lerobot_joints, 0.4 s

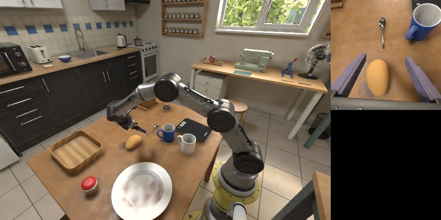R joints -15 38 21 69 -42 66 -43, 529 -10 138, 6 -62 -78, -98 11 -16, 80. Camera 50 427 676, 47 -69 -55, -83 -56 0
{"j1.pos": -15.0, "j2.pos": 38.2, "j3.pos": 21.2, "j4.pos": 69.2, "j5.pos": -42.2, "j6.pos": 65.8, "j7.pos": -42.8, "grip.pos": 100}

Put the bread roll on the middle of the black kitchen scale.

{"j1.pos": -21.6, "j2.pos": 54.2, "j3.pos": 17.2, "j4.pos": 56.6, "j5.pos": -48.4, "j6.pos": 75.4, "j7.pos": -48.6, "grip.pos": 100}
